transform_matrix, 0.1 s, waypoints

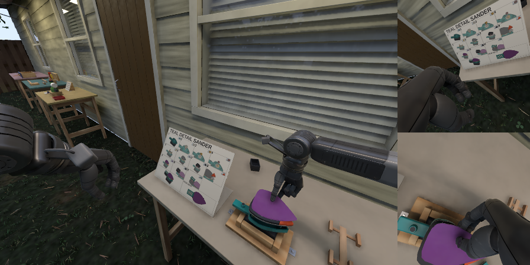R 477 -269 158, -35 44 -83, 52 -64 -56, 1, tips 14 40 124, 24 53 125, 6 57 123, -10 43 56, -22 42 51. L 372 221 323, 0 0 -100, -98 18 0, 19, tips 15 -30 124, 24 -63 125, 7 -64 125, -10 -41 66, -21 -39 60. Base. Camera 104 -1 614, 89 -1 -46, -1 -100 0
right matrix: 0.779 0.517 -0.354 0.477 0.627 -0.644 0.438 -0.269 -0.002 -0.563 -0.826 0.158; gripper: 0.001; thumb: 0.014 0.040 0.124; index: 0.024 0.053 0.125; middle: 0.006 0.057 0.123; ring: -0.010 0.043 0.056; little: -0.022 0.042 0.051
left matrix: -0.177 -0.984 0.003 0.372 -0.984 0.177 0.002 0.221 -0.003 -0.003 -1.000 0.323; gripper: 0.019; thumb: 0.015 -0.030 0.124; index: 0.024 -0.063 0.125; middle: 0.007 -0.064 0.125; ring: -0.010 -0.041 0.066; little: -0.021 -0.039 0.060
base: 0.000 0.000 0.000

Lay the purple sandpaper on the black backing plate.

right matrix: 0.779 0.518 -0.354 0.478 0.627 -0.644 0.438 -0.268 -0.001 -0.563 -0.826 0.157; gripper: 0.002; thumb: 0.014 0.038 0.124; index: 0.024 0.055 0.126; middle: 0.006 0.058 0.123; little: -0.021 0.041 0.051
left matrix: -0.169 -0.986 -0.001 0.372 -0.986 0.169 0.005 0.221 -0.005 0.002 -1.000 0.323; index: 0.024 -0.064 0.125; little: -0.021 -0.039 0.059
base: 0.001 0.000 0.000
